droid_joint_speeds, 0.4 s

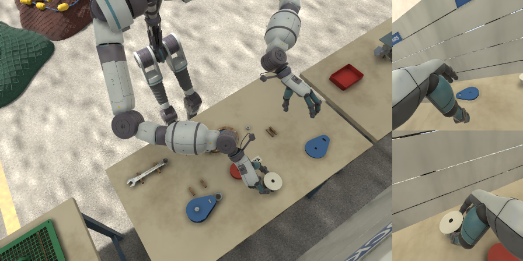R joints 58 23 -57 83 8 -54 109, 879 4 50, 41 56 -72, 81 -58 1, 34, tips 22 21 151, 22 96 149, 9 54 82. L joints 67 62 -70 118 11 -66 96, 729 290 157, 43 -9 -90, -85 -39 -36, 102, tips 21 3 153, 30 -119 155, 6 -119 155. Torso joints 540. Base. Camera 1106 -381 1227, -45 20 -87, 54 84 -9

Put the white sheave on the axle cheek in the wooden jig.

[0.19, 0.61, -0.40, 0.37, 1.22, 0.74, -1.03, 0.84, 0.000, 0.000, 0.000, 0.000, 0.000, 0.000, 0.000, 0.000, -0.008, 0.39, -0.48, -0.04, -1.04, 0.89, -0.21, -0.73, 0.15, 0.000, 0.000, 0.000, 0.000, 0.000, 0.000, 0.000, 0.000, 0.000, -0.001, 0.000, 0.000, 0.000]
